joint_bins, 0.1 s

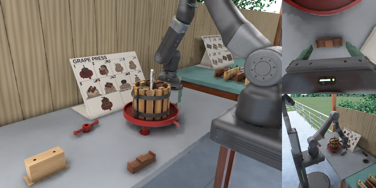R joints 3 53 95 0 31 69, 516 -90 51, 0 0 -100, 95 31 0, 110. Torso joints 491. Base. Camera -105 741 440, 67 -67 -34, -70 -71 2

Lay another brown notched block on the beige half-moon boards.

128 130 128 128 126 127 255 128 128 128 128
